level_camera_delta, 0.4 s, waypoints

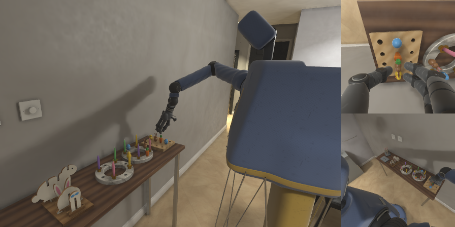R -55 527 1412, -31 94 13, -57 -8 -82, 27, tips 0 -25 177, 15 24 178, -15 24 178. Base. Camera 659, 1 26 96, 100 -3 0

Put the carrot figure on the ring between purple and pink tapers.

R500565500500500500501t500500500i500500500m500499500 B500500500
